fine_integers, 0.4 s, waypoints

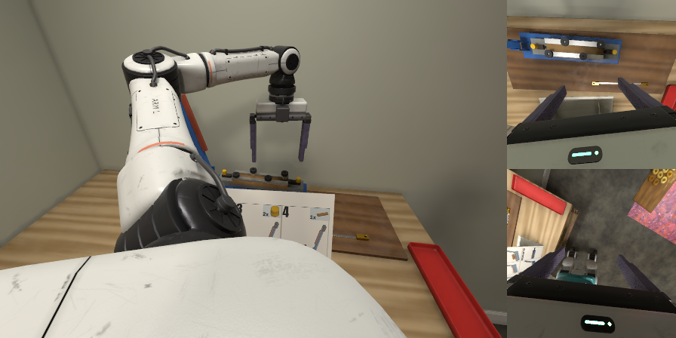R 435 -72 460, 0 0 -100, 0 -100 0, 128. L 263 652 239, 0 -2 -100, 99 -15 0, 128. Base. Head 80 32. Camera 86 88 564, 15 83 -53, 98 -18 0
43472,-7183,45981,-31405,3,-4,12800,26265,65159,23915,23744,20400,-206,12800,0,0,0,13888,5596

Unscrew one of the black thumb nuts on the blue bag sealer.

43467,-7202,46009,-31414,2,0,12800,25275,71877,19204,26953,16146,20,12800,-7,-9,-1,13883,5595
